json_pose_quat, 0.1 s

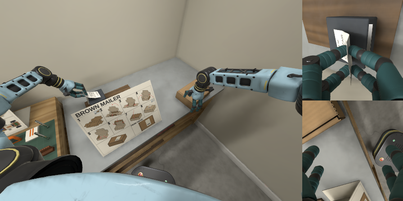R 557 -155 922, 5 2 -100, -93 -36 -6, 100, tips 19 -58 131, 19 58 131, -19 58 131, -19 -58 131. L 487 552 929, 33 -33 -88, -61 63 -47, 0, tips 18 0 130, 19 -12 130, -19 -8 131, -19 4 130. Base. Camera 128 17 1434, 61 12 -79, 20 -98 0
{"right": {"position": [0.557, -0.155, 0.922], "rotation": [0.024, -0.825, 0.564, -0.015], "gripper": 0.100, "thumb": [0.019, -0.058, 0.131], "index": [0.019, 0.058, 0.131], "middle": [-0.019, 0.058, 0.131], "ring": [-0.019, -0.058, 0.131]}, "left": {"position": [0.487, 0.552, 0.929], "rotation": [0.092, -0.364, 0.899, -0.223], "gripper": 0.000, "thumb": [0.018, 0.000, 0.130], "index": [0.019, -0.012, 0.130], "middle": [-0.019, -0.008, 0.131], "ring": [-0.019, 0.004, 0.130]}, "base": [0.000, 0.000, 0.000]}

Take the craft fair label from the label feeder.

{"right": {"position": [0.556, -0.155, 0.922]}, "left": {"position": [0.498, 0.540, 0.975], "rotation": [0.093, -0.370, 0.896, -0.227], "thumb": [0.018, -0.005, 0.127], "index": [0.019, -0.007, 0.127], "middle": [-0.019, 0.004, 0.125], "ring": [-0.019, -0.008, 0.125]}}
